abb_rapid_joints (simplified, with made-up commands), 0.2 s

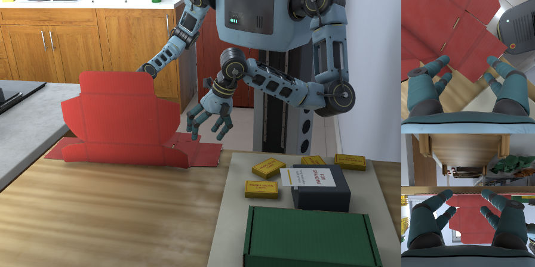R joints -28 41 -4 115 74 -23 -136, 444 -221 20, 73 51 -45, -58 82 0, 48, tips 18 -34 131, 19 31 131, -19 32 131, -19 -31 131. L joints 18 26 -26 117 46 -98 22, 430 104 83, 14 -36 -92, -92 30 -26, 64, tips 18 40 131, 19 -40 131, -19 -40 131, -19 40 131. Torso joints 756. Base. Camera 1214 876 616, -63 -64 -44, -70 72 -3
T_ROB_R: MoveAbsJ [-27.5,40.6,-3.6,114.5,74.2,-23.2,-135.8], v10, fine, tool0;
T_ROB_R: g_MoveTo 48.3;
T_ROB_R: Set_thumb [18.4,-33.9,130.6];
T_ROB_R: Set_index [18.6,30.6,130.6];
T_ROB_R: Set_middle [-18.6,31.8,130.9];
T_ROB_R: Set_ring [-18.6,-31.5,130.9];
T_ROB_L: MoveAbsJ [17.7,26.0,-26.1,117.4,46.2,-98.2,21.8], v10, fine, tool0;
T_ROB_L: g_MoveTo 63.9;
T_ROB_L: Set_thumb [18.1,40.2,131.2];
T_ROB_L: Set_index [18.6,-39.9,131.1];
T_ROB_L: Set_middle [-18.6,-39.9,130.9];
T_ROB_L: Set_ring [-18.6,40.0,131.2];
Set_torso [756.3];
Set_base [0.0,0.0,0.0];

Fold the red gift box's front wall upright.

T_ROB_R: MoveAbsJ [-23.7,39.9,-4.8,112.4,65.8,-28.4,-128.2], v100, fine, tool0;
T_ROB_R: g_MoveTo 63.6;
T_ROB_R: Set_thumb [18.4,-39.8,131.1];
T_ROB_R: Set_index [18.6,40.2,131.1];
T_ROB_R: Set_middle [-18.6,39.6,131.3];
T_ROB_R: Set_ring [-18.6,-40.1,131.3];
T_ROB_L: MoveAbsJ [28.2,20.6,-41.0,110.3,36.2,-98.2,14.8], v300, fine, tool0;
T_ROB_L: g_MoveTo 64.1;
T_ROB_L: Set_thumb [18.1,40.4,131.2];
T_ROB_L: Set_index [18.6,-40.3,131.1];
T_ROB_L: Set_middle [-18.6,-39.9,130.7];
T_ROB_L: Set_ring [-18.6,40.4,131.2];
Set_base [0.0,-0.2,0.0];
